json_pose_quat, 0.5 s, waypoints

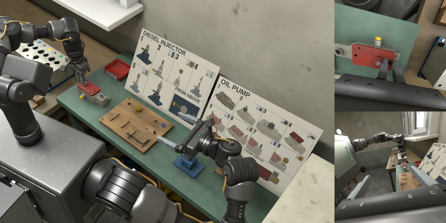R 381 -235 295, 11 99 -7, 99 -11 2, 110. L 595 353 73, 0 0 -100, 23 97 0, 14. Camera -276 -589 1191, 59 33 -74, 48 -88 -1
{"right": {"position": [0.381, -0.235, 0.295], "rotation": [0.448, -0.540, -0.494, -0.514], "gripper": 0.110}, "left": {"position": [0.595, 0.353, 0.073], "rotation": [0.001, 0.114, 0.993, 0.002], "gripper": 0.014}}

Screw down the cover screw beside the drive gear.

{"right": {"position": [0.382, -0.234, 0.295], "rotation": [0.445, -0.544, -0.490, -0.516]}, "left": {"position": [0.595, 0.352, 0.073], "rotation": [0.000, 0.116, 0.993, 0.002], "gripper": 0.002}}
